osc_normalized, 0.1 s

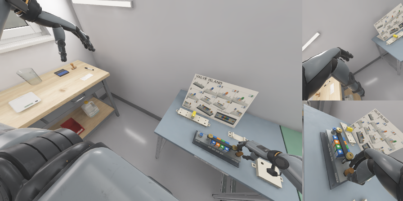R 536 -326 84, 0 0 -100, 76 65 0, 21, tips 17 28 123, 25 65 125, 6 66 124, -13 41 66. L 329 509 553, 0 0 -100, -100 0 0, 96, tips 17 13 122, 29 -106 123, 6 -107 125, -18 -107 121. Base. Camera 119 40 720, 58 35 -73, 51 -86 0

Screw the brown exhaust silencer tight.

[0.000, 0.000, 0.000, 0.000, 0.000, 0.000, 0.71, 0.000, 0.007, 0.000, 0.000, 0.000, 0.000, 0.000, -0.012, 0.000, 0.000, 0.000, 0.000, 0.000, 0.000, 0.000, 0.000, 0.000, 0.000, -1.00, 0.000, 0.000, 0.000, 0.000, 0.000, 0.000, 0.000, 0.000, 0.000, 0.000, 0.000, 0.000, 0.000, 0.000, 0.000]
